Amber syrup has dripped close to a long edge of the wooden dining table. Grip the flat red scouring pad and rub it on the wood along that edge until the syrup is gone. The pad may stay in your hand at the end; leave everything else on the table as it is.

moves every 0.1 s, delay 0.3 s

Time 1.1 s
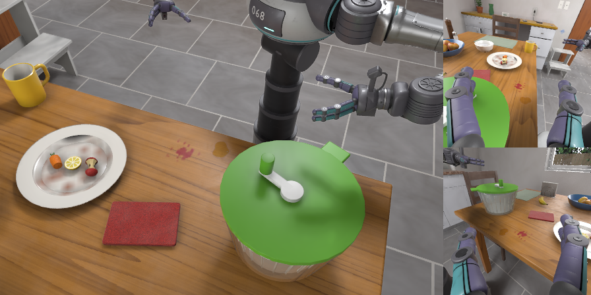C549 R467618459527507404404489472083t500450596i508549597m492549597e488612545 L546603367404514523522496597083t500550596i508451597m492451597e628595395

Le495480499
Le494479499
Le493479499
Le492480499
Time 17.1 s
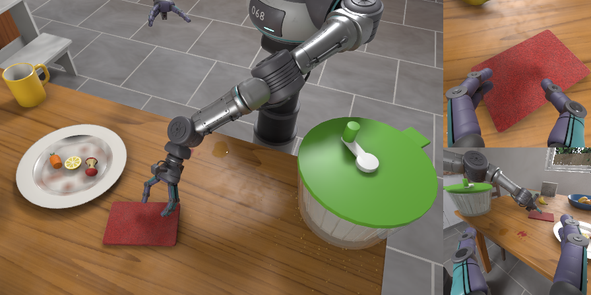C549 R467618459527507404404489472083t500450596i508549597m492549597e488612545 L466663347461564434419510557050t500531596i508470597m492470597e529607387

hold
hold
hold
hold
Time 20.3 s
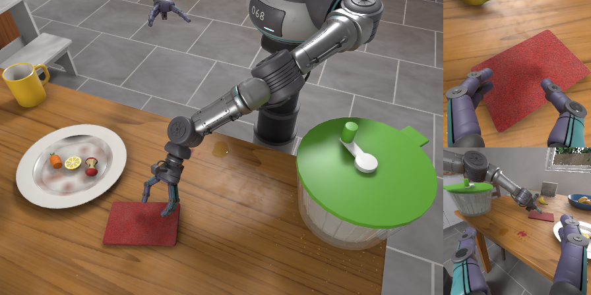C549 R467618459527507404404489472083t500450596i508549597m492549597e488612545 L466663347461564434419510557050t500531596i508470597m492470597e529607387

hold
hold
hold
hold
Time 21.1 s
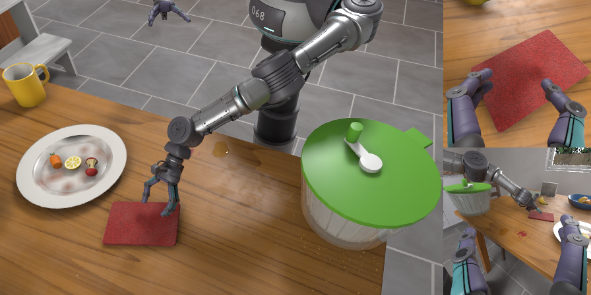C549 R467618459527507404404489472083t500450596i508549597m492549597e488612545 L466663347461564434419510557050t500531596i508470597m492470597e529607387

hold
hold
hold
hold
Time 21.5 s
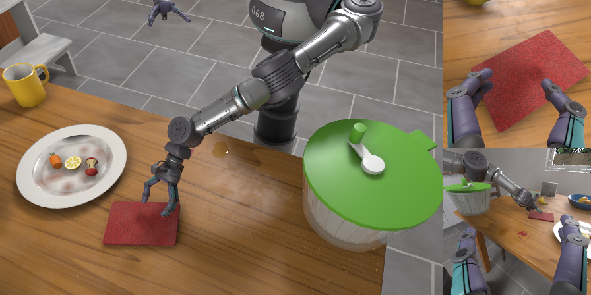C549 R467618459527507404404489472083t500450596i508549597m492549597e488612545 L466663347461564434419510557050t500531596i508470597m492470597e529607387

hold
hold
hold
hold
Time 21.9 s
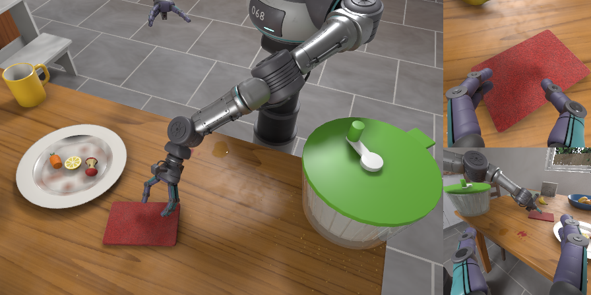C549 R467618459527507404404489472083t500450596i508549597m492549597e488612545 L466663347461564434419510557050t500531596i508470597m492470597e529607387

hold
L500502500
L501504500
L501505500
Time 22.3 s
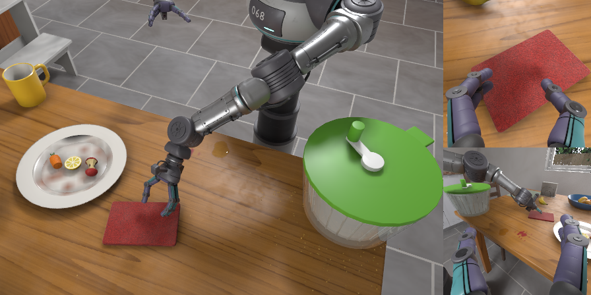C549 R467618459527507404404489472083t500450596i508549597m492549597e488612545 L466663347461564434419510557050t500531596i508470597m492470597e529607387

L500505500
L500505500
L500504500
L500504500
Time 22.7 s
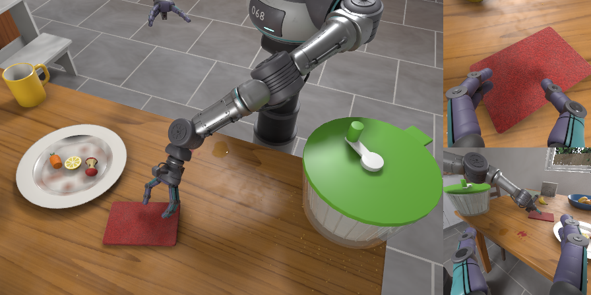C549 R467618459527507404404489472083t500450596i508549597m492549597e488612545 L466665347461564434419510557050t500531596i508470597m492470597e529609388

L500505500
L500505500
L500504500
L500505500
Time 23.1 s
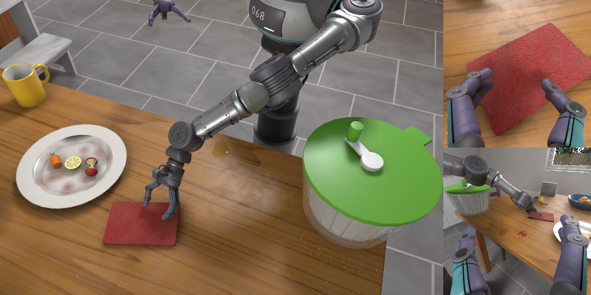C549 R467618459527507404404489472083t500450596i508549597m492549597e488612545 L466666347461564434419510557050t500531596i508470597m492470597e529611389

L501505500
L501505500
L500505500
L500505500
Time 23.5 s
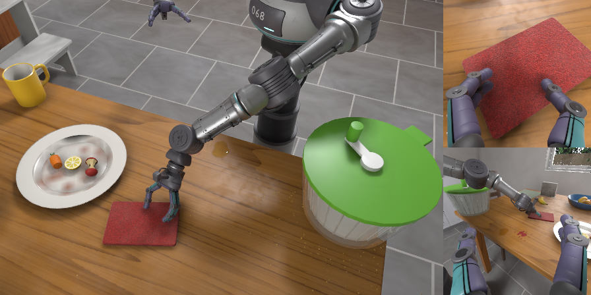C549 R467618459527507404404489472083t500450596i508549597m492549597e488612545 L466669347461564434419510557050t500531596i508470597m492470597e529614390

L500505500499501500500
L500505500
L500505500t500501500
L500500500
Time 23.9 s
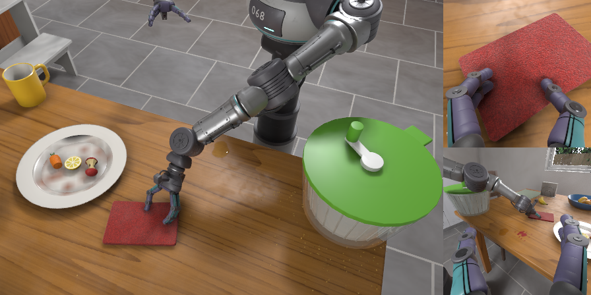C549 R467618459527507404404489472083t500450596i508549597m492549597e488612545 L466671347461564434419510557050t500531596i508470597m492470597e528616392

L501499500t500502500
hold
Lt500503500
hold
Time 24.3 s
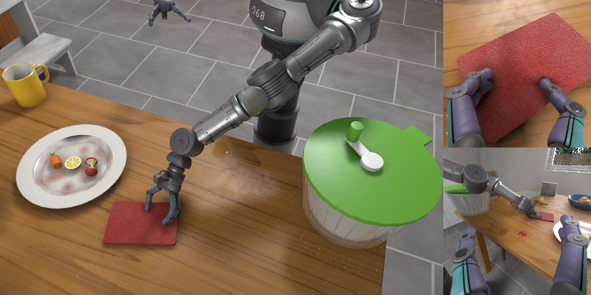C549 R468618459527507404404489472083t500450596i508549597m492549597e488612545 L466671347460563434419510558050t500530596i508470597m492468597e528618394

hold
L500500500
L500499500
hold
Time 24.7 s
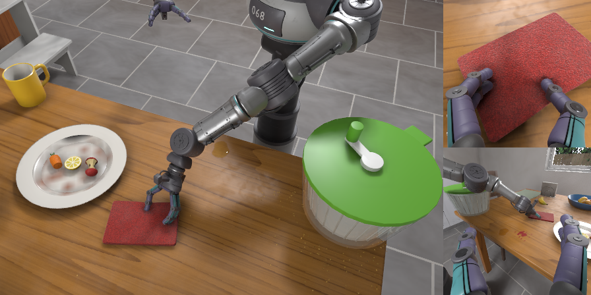C549 R467618459527507404404489472083t500450596i508549597m492549597e488612545 L466671347460564434419510558051t500531596i508470597m492469597e528617393

hold
L501500500
hold
hold
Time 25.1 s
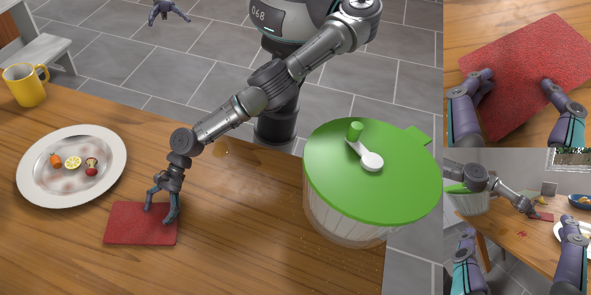C549 R467618459527507404404489472083t500450596i508549597m492549597e488612545 L466671347461564434419510558051t500531596i508470597m492469597e528617392

L501500503501498499500
L502500507501496499500
L504500512502493499500
L507500517503490499500
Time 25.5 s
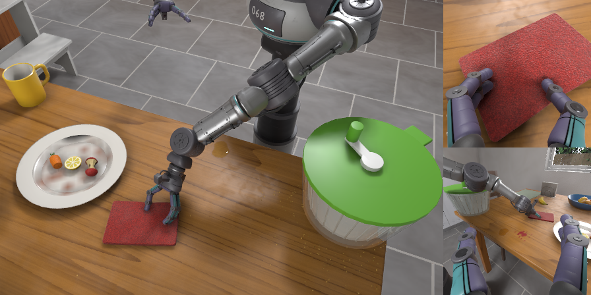C549 R467618459527507404404489472083t500450596i508549597m492549597e488612545 L466671347461564434419510558051t500532596i508470597m492470597e528616392

L509500523504486498500
L509500526504484498500
L509500527504483498500
L510500527505483499500
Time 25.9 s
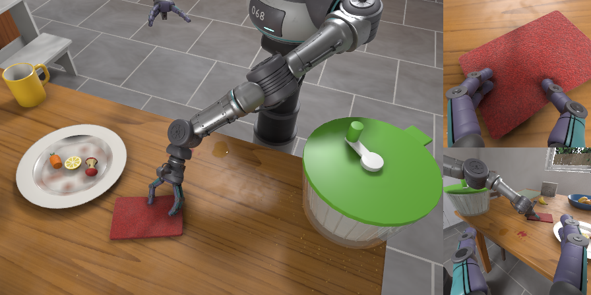C549 R467618459527507404404489472083t500450596i508549597m492549597e488612545 L468671353470567432412510547051t500532596i508470597m492470597e528613392

L510500527505484499500
L509500526505484499500t500501500
L509500526505483499500m500499500
L509500525505483500500
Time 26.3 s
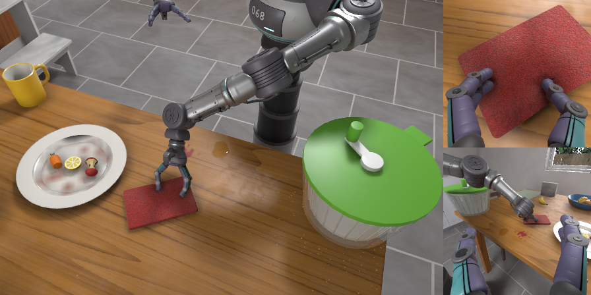C549 R467618459527507404404489472083t500450596i508549597m492549597e488612545 L473671364489572431404509525051t500532596i508470597m492470597e525611395

L508500524505484501500
L508500522505485501500
L507500519504487500500t500499500m500498499
L505500514503490500500
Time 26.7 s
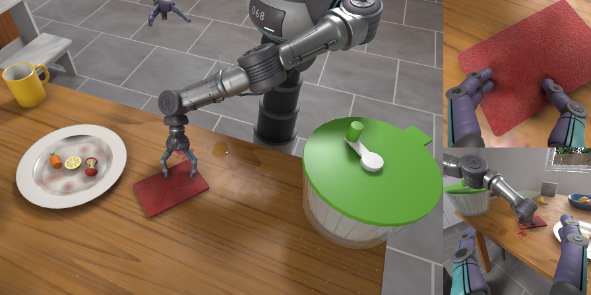C549 R467618459527507404404489472083t500450596i508549597m492549597e488612545 L477671377508577437400508498051t500532596i508470597m492470597e522611400

L503500509502494500500
L502499506501497500500
L502494503m500499500
L501490500500499500500
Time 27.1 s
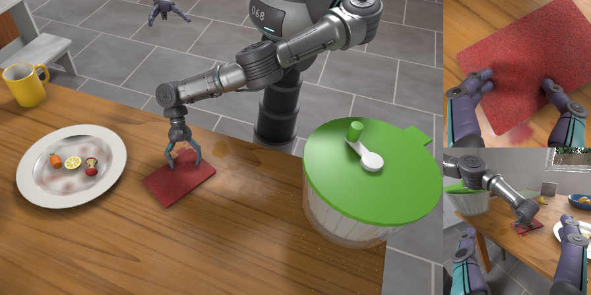C549 R467618459527507404404489472083t500450596i508549597m492549597e488612545 L479671383516580442402508484051t500532596i508470597m492469596e522611402

L500493499m500500501
Lm500501501
hold
hold
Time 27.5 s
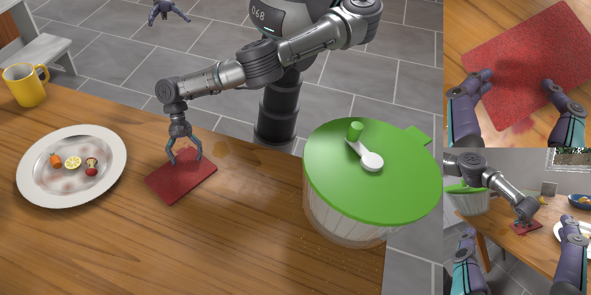C549 R467618459527507404404489472083t500450596i508549597m492549597e488612545 L480668384517580443402508482051t500532596i508470597m492468596e521609401

hold
hold
L500499500
R500497500 L500497500
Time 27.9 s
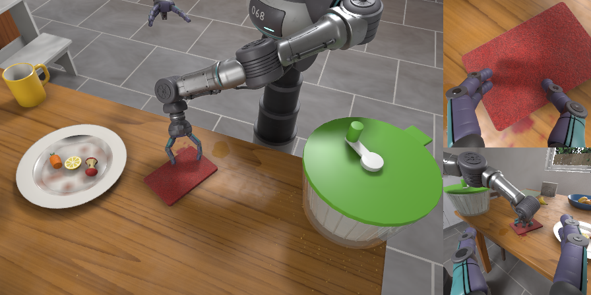C549 R467618459527507404404489472083t500450596i508549597m492549597e488612545 L480668384517580443402508482051t500532596i508470597m492469597e521609401

R500493500e500494500 L500494500e500493499
R501490500e500489500 L500489500e501489500
R501486500e500485500 L500485500e501485500
R500482500e500483500 L501483500e501483499
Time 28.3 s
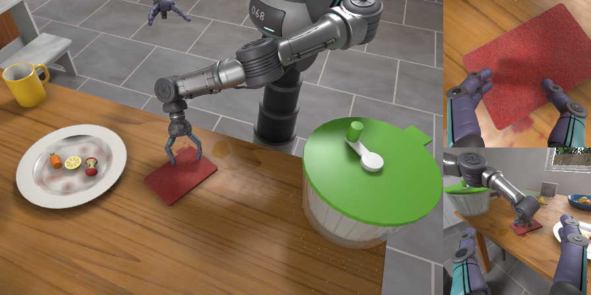C549 R467617459527507404404489472083t500450596i508549597m492549597e488612545 L479667384517580443402508482051t500532596i508470597m492469597e521609401

R500479500e500482500 L501479500e501479498
R500476500e500480500 L500477500e501477498
R501479500e500481500 L500479500e500480499
R501482500e500482500 L500481500e500482499
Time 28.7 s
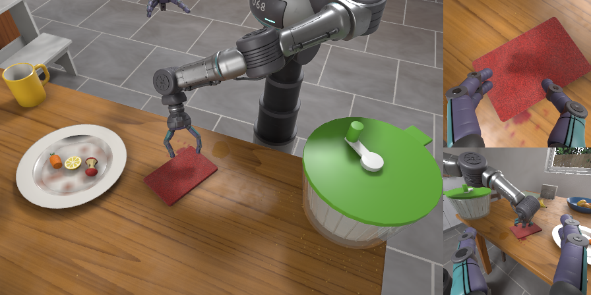C549 R467610459527507404404490472083t500450596i508549597m492549597e488606545 L480660384517580443402508482051t500532596i508470597m492469597e521603400

R500484500e500484500 L500484500e500484500
R500484500e500485500 L500485500e500485500
R500485500e501486500 L500486500e501485500
R500485500e501484500 L501484500e501484500
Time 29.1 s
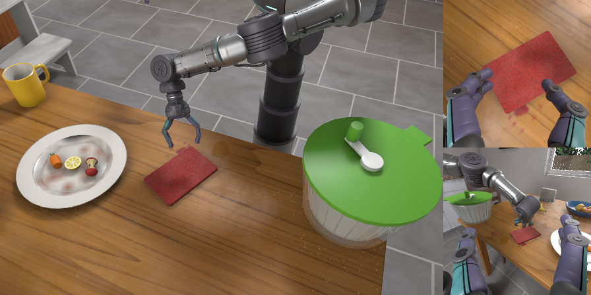C549 R468601459527507404404489472083t500450596i508549597m492549597e488598545 L479651384517580443402508482051t500532596i508470597m492469597e522594400

R500480500e500480500 L501480500e501480499
R500481500e500480500 L500481500e500480500
R501482500e500482500 L500482500e500482500
R500481500e501483500 L500482500e500482499
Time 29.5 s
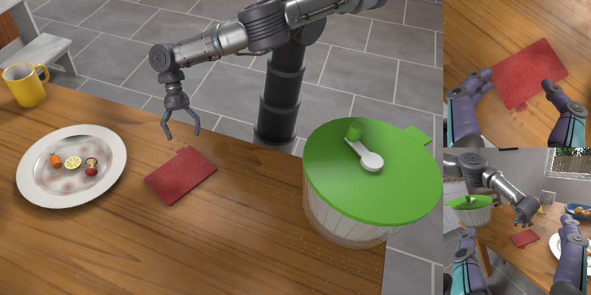C549 R467594459527507404404489473083t500450596i508549597m492549597e488591545 L480644384517580443402508482051t500532596i508470597m492469597e522587400

R500482500e500483500 L500483500e500483500
R500484500e500484500 L500484500e500484500
R501485500e501485500 L500484500e501484499
R501485500e501484500 L500484500e501484500
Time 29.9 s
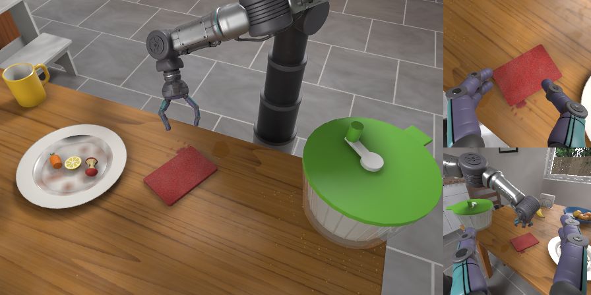C549 R467585459527507404404489472083t500450596i508549597m492549597e488581545 L480636384517581443402508482051t500532596i508470597m492469597e521577400

R500483500e500482500 L500483500e500483500
R500482500e500483500 L500483500e501483500
R500483500e500484500 L500484500e501483500
R500485500e500484500 L501484500e501484499
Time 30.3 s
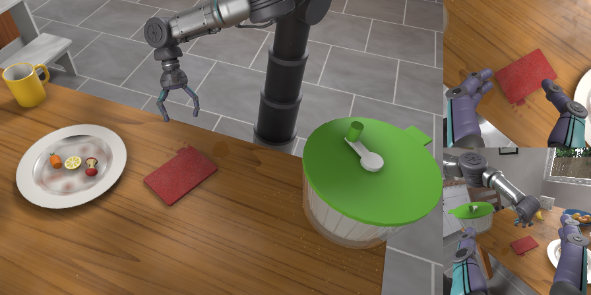C549 R467579459527507404404489472083t500450596i508549597m492549597e488576545 L479629384517580443402508482051t500532596i508470597m492469597e522572400

R500483500e500484500 L501483500e501483499
R501483500e501483500 L500483500e500483500
R501483500e501483500 L500483501e500483500
R500482500e500483500 L500482501e500482500
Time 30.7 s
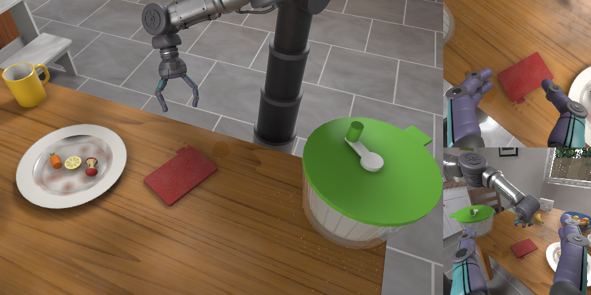C549 R467572459527507404404490472083t500450596i508549597m492549597e488569545 L480622384517580443402508482051t500532596i508470597m492469597e522565400

R500483500e500483500 L500483500e500483500
R500485500e500484500 L500485500e501485501
R500483500e500483500 L500483500e501483500
R501482500e500483500 L501482500e500482499
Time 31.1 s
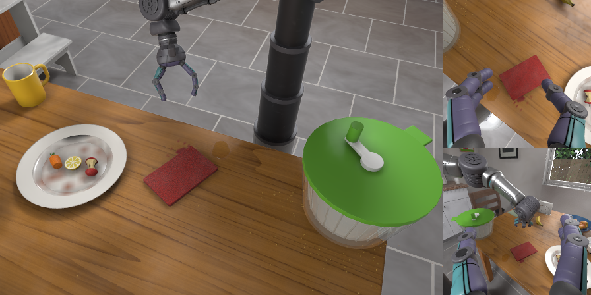C549 R467565459527507404404489472083t500450596i508549597m492549597e488561545 L479615384517580443402508482051t500532596i508470597m492469597e522557400

R501483500e500483500 L501483500e501483499
R500482500e500483500 L500483500e500483500
R500483500e500484500 L500484500e500483500
R500485500e500485500 L500485500e500485500
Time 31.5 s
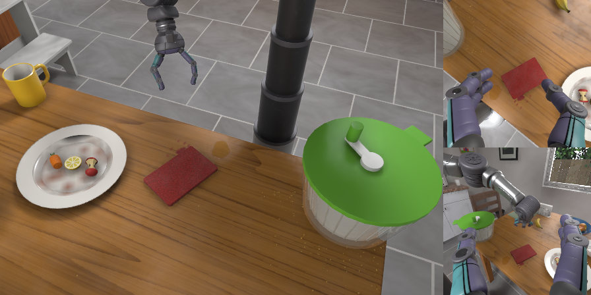C549 R467557459527507404404489472083t500450596i508549597m492549597e488554545 L480608384517580443402508482051t500532596i508470597m492469597e522550400

R500485500e501485500 L500485499e501485500
R501483500e501483500 L500483499e501483500
R501483500e501482500 L500482500e500482500
R500483500e500482500 L501482501e500482500
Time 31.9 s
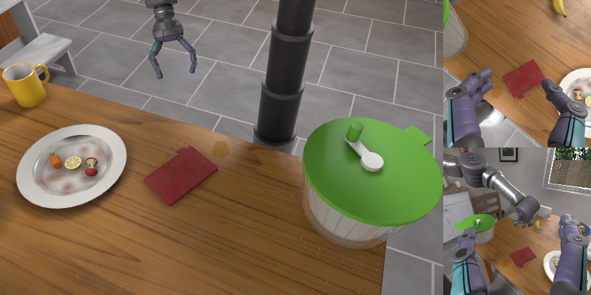C549 R467551459527507404404489472083t500450596i508549597m492549597e488547545 L479601384517580443402508482051t500532596i508470597m492469597e521543400

R500484500e500482500 L501484500e500483500
R500487500e500484500 L500488500e500487502
R501491500e500489499 L500492500e500491502
Re500494500 L500495500e501495502
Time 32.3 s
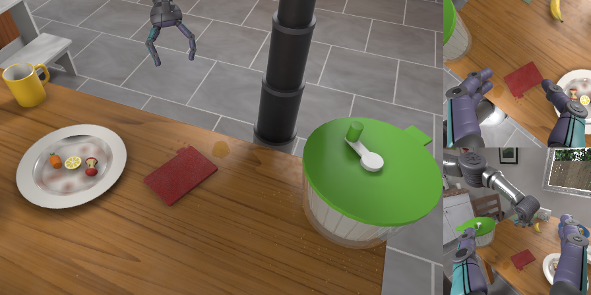C549 R467543459527507404404489472083t500450596i508549597m492549597e488540545 L480593384517580443402508482051t500532596i508470597m492469597e522535400

L500498500
hold
hold
R500499500
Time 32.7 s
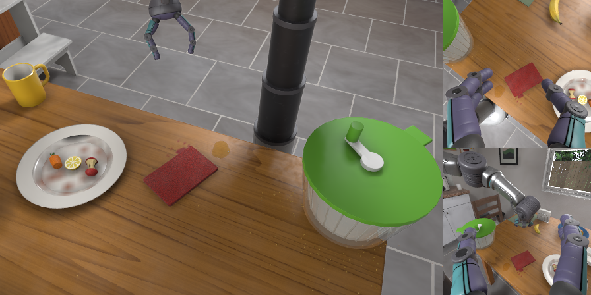C549 R468540459527507404404489472083t500450596i508549597m492549597e488534545 L479590384517580443402508482051t500532596i508470597m492469597e521531401

hold
L501500499
L503502496500501500500
L506504492500502500500
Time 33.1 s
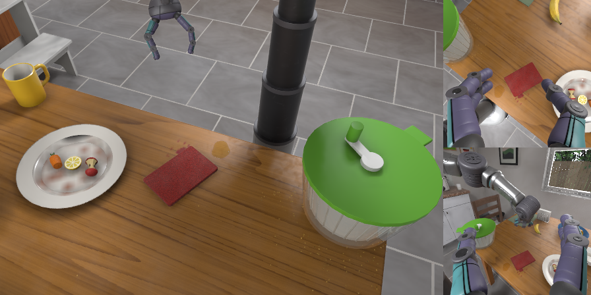C549 R467540459527507404404489472083t500450596i508549597m492549597e488534545 L479590384517580443402508482051t500532596i508470597m492469597e521531401

L509507487500503499500
L513510483499504498500e509504484
L517513480499505498500e513507479
L521515477500505498500e517507476
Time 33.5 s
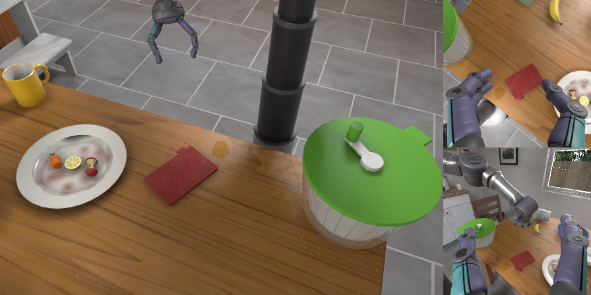C549 R467540459527507404404489472083t500450596i508549597m492549597e488534545 L481592382516580443402508484051t500532596i508470597m492469597e522531399

L526517476501506498500e521506473
L530518476502508499500e526506470
L534518478502509499500e531506470
L538517480503509500500e537505470
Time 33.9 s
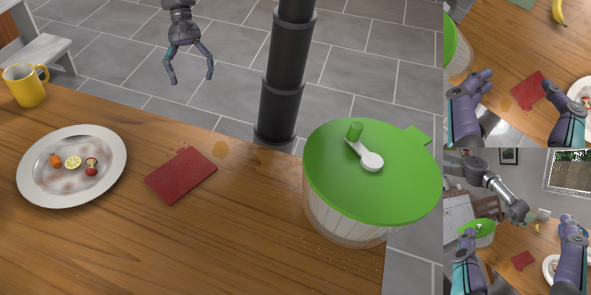C549 R467540459527507404404489472083t500450596i508549597m492549597e488534545 L489598372515580441401512491051t500532596i508470597m492469597e528534390

L541516484504510501500e543505471
L542513490505510503500e546504474
L543509495506510504500e549501478
L543505500507510506500e553500482
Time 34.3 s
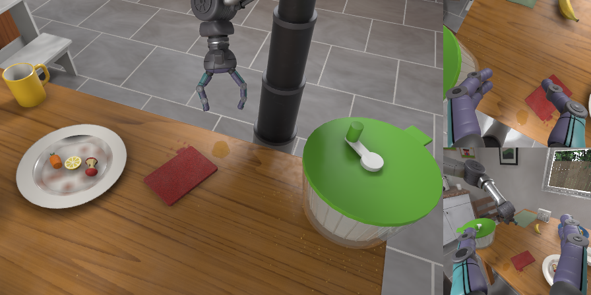C549 R467540459527507404404489472083t500450596i508549597m492549597e488534545 L504606363507582443401512505051t500532596i508470597m492469597e541536378

L542500505507510508500e556497486
L541495508506509508500e557496492
L540492508505508508500e557494498
L540490504504507507500e556490503
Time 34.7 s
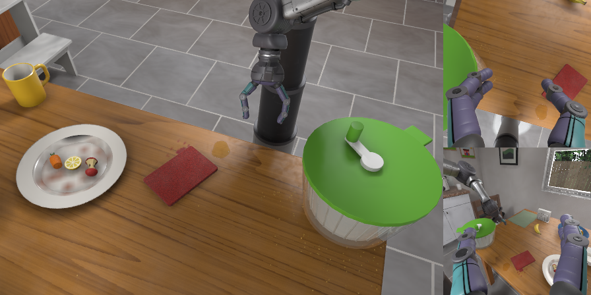C549 R467540459527507404404489472083t500450596i508549597m492549597e488534545 L523609362493587451402503521051t500532596i508470597m492469597e563537368

L542491499502507504500e553486507
L544492493500506501500e551485512
L546493490499505498500e546485516
L547493488497505496500e541484518
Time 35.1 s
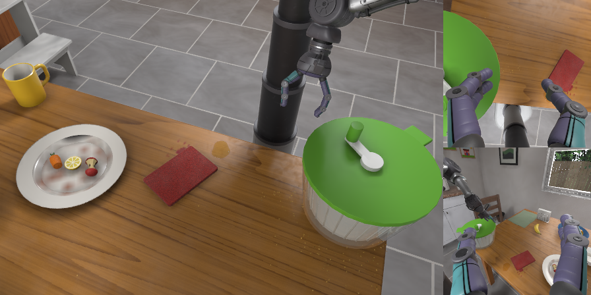C549 R467540459527507404404489472083t500450596i508549597m492549597e488534545 L540606365477588458406491532051t500532596i508470597m492469597e587534367

L545493488496505496500e536483519
L542492491496505495500e531483520
L538491493497505495500e526483518
L533491494497504495500e520484517
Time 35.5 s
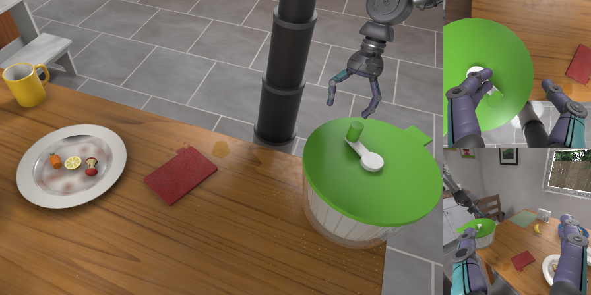C549 R468540459527507404404489472083t500450596i508549597m492549597e488534545 L560603361477588458408495540051t500532596i508470597m492469597e607527373

L528491496497503496500e515486516
L522492498497503497500e510488512
L516494498498503497500e508490509
L510496499
